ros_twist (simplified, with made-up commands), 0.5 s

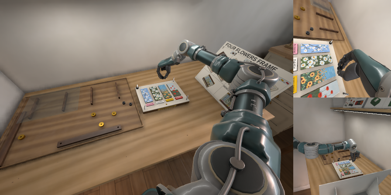R 537 -516 110, -1 1 -100, 90 44 0, 9, tips 15 34 124, 24 58 125, 6 57 125, -10 43 56, -22 42 51. Base. Head -38 46. Camera 116 -56 559, 55 -42 -72, -61 -79 0

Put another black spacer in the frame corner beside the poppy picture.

twist: {linear: {x: -0.014, y: -0.189, z: -0.043}, angular: {x: 0.00, y: 0.00, z: -0.83}}
gripper: {position: 0.000}
thumb: {thumb_x: 0.000, thumb_y: 0.000, thumb_z: 0.000}
index: {index_x: 0.000, index_y: 0.000, index_z: 0.000}
middle: {middle_x: 0.000, middle_y: 0.000, middle_z: 0.000}
ring: {ring_x: 0.000, ring_y: 0.000, ring_z: 0.000}
little: {little_x: 0.000, little_y: 0.000, little_z: 0.000}
cmd_vel: {linear: {x: 0.000, y: 0.000}, angular: {z: 0.000}}
head: {pan: 0.00, tilt: 0.00}
